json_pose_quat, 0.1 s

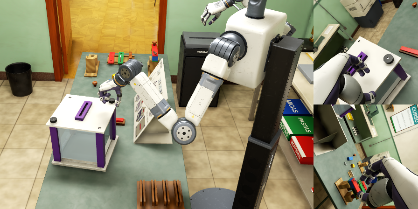R 429 -380 424, 42 -10 -90, 52 84 15, 22, tips 15 28 124, 24 65 125, 6 66 125, -10 41 66, -21 39 59. L 465 424 281, 0 0 -100, -100 -9 0, 44, tips 15 -17 124, 23 -76 125, 6 -76 125, -10 -40 66, -21 -39 59. Base. Camera -397 1431 1134, 44 -71 -54, -83 -56 5
{"right": {"position": [0.429, -0.380, 0.424], "rotation": [0.222, 0.282, 0.933, 0.012], "gripper": 0.022, "thumb": [0.015, 0.028, 0.124], "index": [0.024, 0.065, 0.125], "middle": [0.006, 0.066, 0.125], "ring": [-0.010, 0.041, 0.066], "little": [-0.021, 0.039, 0.059]}, "left": {"position": [0.465, 0.424, 0.281], "rotation": [0.001, 0.738, -0.674, 0.001], "gripper": 0.044, "thumb": [0.015, -0.017, 0.124], "index": [0.023, -0.076, 0.125], "middle": [0.006, -0.076, 0.125], "ring": [-0.010, -0.040, 0.066], "little": [-0.021, -0.039, 0.059]}, "base": [0.000, 0.000, 0.000]}

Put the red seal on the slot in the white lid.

{"right": {"rotation": [0.223, 0.282, 0.933, 0.013], "thumb": [0.015, 0.027, 0.125], "ring": [-0.010, 0.041, 0.065]}, "left": {"position": [0.465, 0.425, 0.281], "rotation": [0.002, 0.739, -0.674, 0.001], "thumb": [0.015, -0.018, 0.124], "middle": [0.006, -0.077, 0.125], "ring": [-0.010, -0.041, 0.066]}, "base": [0.000, 0.000, 0.093]}
